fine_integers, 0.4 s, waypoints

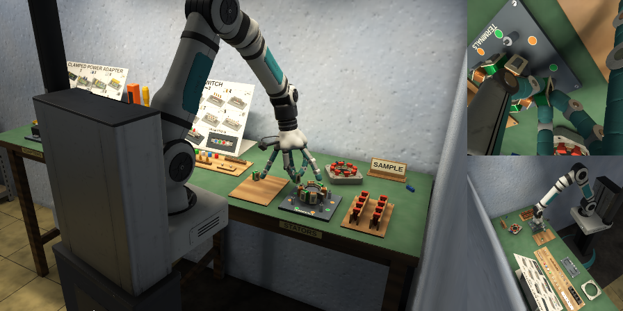R 537 -76 81, -2 -24 -97, 99 14 -5, 14, tips 0 -14 146, 100 -32 140, 7 10 144, -11 16 146, -89 -29 145. Base. Camera -477 -632 644, 72 57 -40, 62 -78 0
53678,-7601,8117,19444,22634,-2915,1418,0,-1423,14554,10010,-3204,13999,693,1001,14430,-1075,1550,14643,-8930,-2934,14482,0,0,0

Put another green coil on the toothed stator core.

53849,-8031,5631,18877,22888,-2994,35,0,-722,14154,9911,-3204,13999,394,1201,14430,-371,353,13943,-8962,-2939,14461,-5,9,1
